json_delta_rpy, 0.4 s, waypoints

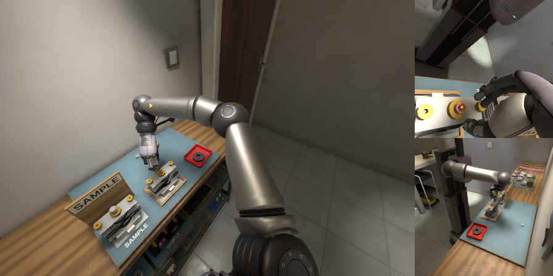R 480 -158 161, 0 1 -100, -81 59 0, 27, tips 12 19 104, 20 58 105, 5 59 105, -8 34 52. Base. Camera 111 -59 584, 54 -51 -67, -69 -73 0

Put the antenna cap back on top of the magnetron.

{"arm": {"position": {"x": 30.0, "y": 2.6, "z": 6.0}, "rotation": {"roll": -0.3, "pitch": -0.2, "yaw": 47.9}, "grip": 0.35, "thumb": {"thumb_x": 0.0, "thumb_y": -0.4, "thumb_z": 1.0}, "index": {"index_x": 0.0, "index_y": 1.0, "index_z": 0.2}, "middle": {"middle_x": 0.0, "middle_y": 1.1, "middle_z": 0.3}, "ring": {"ring_x": 0.0, "ring_y": 0.2, "ring_z": 2.2}}, "base": {"forward": -0.1, "left": 0.0, "turn_left": 0.0}}
